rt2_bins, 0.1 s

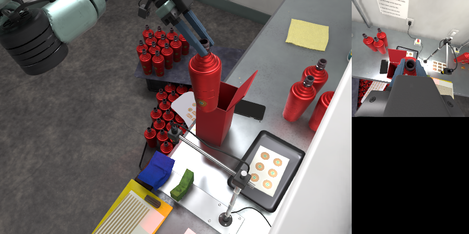R 509 -138 483, 52 -50 -70, -64 -77 7, 28. Camera 363 -637 973, 6 54 -84, 98 -19 -5

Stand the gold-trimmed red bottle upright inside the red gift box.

0 135 139 127 127 118 128 198
